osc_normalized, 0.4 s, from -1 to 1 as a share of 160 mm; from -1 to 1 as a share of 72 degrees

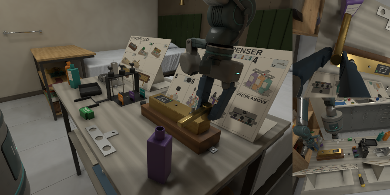R 589 -226 125, -13 8 -99, 12 99 6, 27. Camera 195 -447 357, 60 69 -40, 75 -66 -2

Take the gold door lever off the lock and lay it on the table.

[-0.121, -0.280, -0.439, -0.007, -0.085, 0.001, 0.99]
